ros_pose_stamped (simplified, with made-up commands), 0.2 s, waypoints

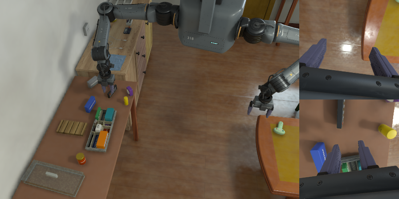R 363 -493 783, 0 0 -100, -22 97 0, 39. L 187 399 746, 0 0 -100, -14 99 0, 94. Base. Camera 1331 202 1974, -62 -26 -74, -37 93 -2
right_pose: {position: {x: 0.3626, y: -0.4927, z: 0.7830}, orientation: {x: 0.113, y: -0.994, z: 0.000, w: 0.000}}
right_gripper: {position: 0.0393}
left_pose: {position: {x: 0.1871, y: 0.3987, z: 0.7456}, orientation: {x: 0.072, y: -0.997, z: 0.001, w: 0.000}}
left_gripper: {position: 0.0940}
base: {forward: 0.0000, left: 0.0000, turn_left: 0.000}

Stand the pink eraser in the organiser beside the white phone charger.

right_pose: {position: {x: 0.2632, y: -0.5443, z: 0.7818}, orientation: {x: 0.130, y: -0.991, z: -0.001, w: 0.000}}
left_pose: {position: {x: 0.1871, y: 0.3985, z: 0.7456}, orientation: {x: 0.071, y: -0.997, z: 0.001, w: 0.000}}
base: {forward: 0.0001, left: -0.0001, turn_left: 0.000}
